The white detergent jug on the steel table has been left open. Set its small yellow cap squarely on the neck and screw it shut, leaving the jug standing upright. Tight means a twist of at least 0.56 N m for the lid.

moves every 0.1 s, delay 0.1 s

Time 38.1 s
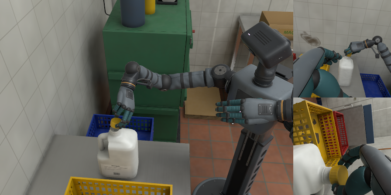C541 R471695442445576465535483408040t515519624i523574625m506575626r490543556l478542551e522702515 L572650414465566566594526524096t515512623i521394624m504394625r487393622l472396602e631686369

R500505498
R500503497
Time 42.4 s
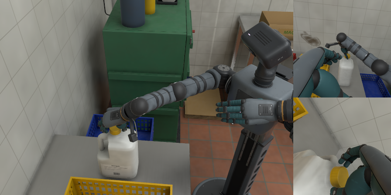C541 R468700437500591541400499502054t515511625i524581625m506581626r490541560l478540554e532677468 L572650414465566566594526524096t515512623i521394624m504394625r487393622l472396602e631686369

Rl500500503
Rr500500502l500500502
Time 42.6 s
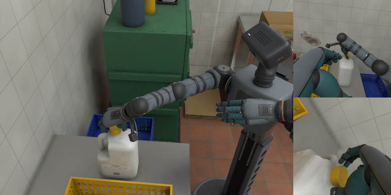C541 R468701438500591541400499502054t515512625i524581625m506581626r490540563l478540557e531678469 L572650414465566566594526524096t515512623i521394624m504394625r487393622l472396602e631686369

Rr500500502
Rr500500502
R502499502500499500500r500500502l501500501
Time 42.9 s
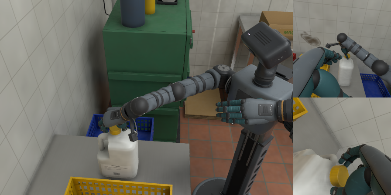C541 R468701438500591541400499502053t515512625i524581625m506581626r490540564l478540558e531678469 L572650414465566566594526524096t515512623i521394624m504394625r487393622l472396602e631686369

R502500502500492500500
R503500503500484500500
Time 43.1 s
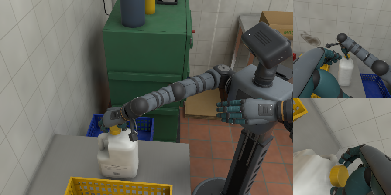C541 R468700437499591541400499499053t515512625i524581625m506581626r490540565l478540558e529680471 L572650414465566566594526524096t515512623i521394624m504394625r487393622l472396602e631686369

R504501504500476500500l500499501e483519530
R505500504500469500500
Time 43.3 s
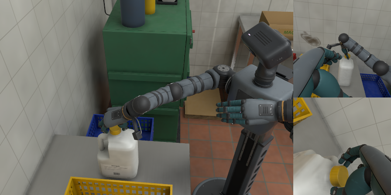C541 R468701438493591540401499484053t515512625i524581625m506581626r490540566l479540559e526684478 L572650414465566566594526524096t515512623i521394624m504394625r487393622l472396602e631686369

R505500504500466499500
R504500503500466499500
